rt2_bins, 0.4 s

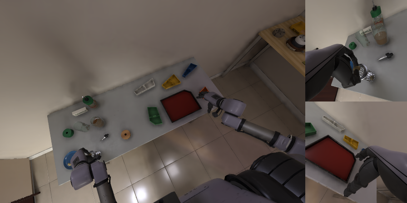R 315 -443 147, 0 0 -100, 100 0 0, 96, tips 15 -12 123, 26 105 124, 5 106 125, -16 106 122, -40 102 103. L 337 325 118, 0 0 -100, -87 -50 0, 2, tips 15 -32 109, 22 -56 110, 5 -44 66, -12 -41 59, -27 -39 54. Base. Camera 211 -24 895, 33 -15 -93, -43 -90 0

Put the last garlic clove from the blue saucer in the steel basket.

0 128 128 128 128 128 128 0 128 128 128 128 128 128 128 128 128 128 128 128 128 128 128 128 128 128 128 128 128 227 129 133 128 129 121 128 128 128 130 128 128 129 128 128 129 128 128 128
